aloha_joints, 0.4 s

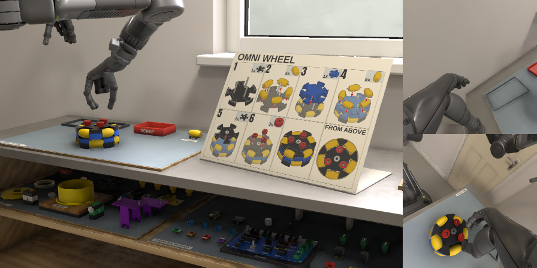R joints 98 33 -110 85 -49 54 111, 482 -82 117, 0 -1 -100, -22 98 -1, 33, tips 15 23 124, 24 71 125, 6 71 125, -10 40 66, -21 39 59. L joints 73 25 -39 93 38 -103 37, 589 162 285, 0 0 -100, -100 0 0, 96, tips 15 12 123, 21 -106 124, 4 -106 125, -13 -107 122, -28 -104 102. Torso joints 252. Base. Camera -662 -1024 361, 86 47 -22, 48 -88 -1
[1.267, 0.431, -0.674, 1.630, 0.665, -1.799, 0.652, 1.00, 0.015, 0.012, 0.123, 0.021, -0.106, 0.124, 0.004, -0.106, 0.125, -0.013, -0.107, 0.122, -0.028, -0.104, 0.102, 1.716, 0.583, -1.918, 1.479, -0.859, 0.949, 1.935, 0.34, 0.015, 0.023, 0.124, 0.024, 0.071, 0.125, 0.006, 0.071, 0.125, -0.010, 0.040, 0.066, -0.021, 0.039, 0.059, 0.252, 0.000, 0.000, 0.000]

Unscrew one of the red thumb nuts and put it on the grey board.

[1.267, 0.430, -0.675, 1.628, 0.665, -1.798, 0.651, 1.00, 0.015, 0.012, 0.123, 0.021, -0.106, 0.124, 0.004, -0.106, 0.125, -0.013, -0.107, 0.122, -0.028, -0.104, 0.102, 1.894, 0.634, -2.174, 1.732, -1.085, 0.494, 2.609, 0.35, 0.015, 0.023, 0.124, 0.024, 0.070, 0.126, 0.006, 0.071, 0.125, -0.010, 0.041, 0.066, -0.021, 0.039, 0.059, 0.252, 0.000, 0.000, 0.000]
